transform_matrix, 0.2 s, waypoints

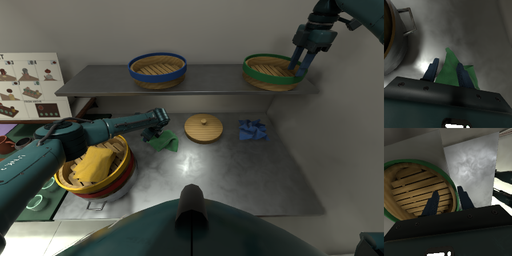R 602 -364 400, 0 -1 -100, -100 -1 0, 45. L 588 224 59, 25 48 -84, 89 -46 1, 43. Base. Head 0 46. Camera 110 0 612, 70 0 -72, 0 -100 0
right matrix: 0.010 -1.000 0.000 0.602 -1.000 -0.010 -0.006 -0.364 0.006 0.000 -1.000 0.400; gripper: 0.045
left matrix: 0.382 0.889 0.253 0.588 0.750 -0.458 0.478 0.224 0.540 0.007 -0.841 0.059; gripper: 0.043
base: 0.000 0.000 0.000
head: -0.001 0.800

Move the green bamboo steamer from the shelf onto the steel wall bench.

right matrix: 0.010 -1.000 0.000 0.594 -1.000 -0.010 0.003 -0.350 -0.003 0.000 -1.000 0.401
left matrix: 0.382 0.889 0.253 0.588 0.750 -0.458 0.478 0.224 0.541 0.008 -0.841 0.059
head: 0.002 0.798
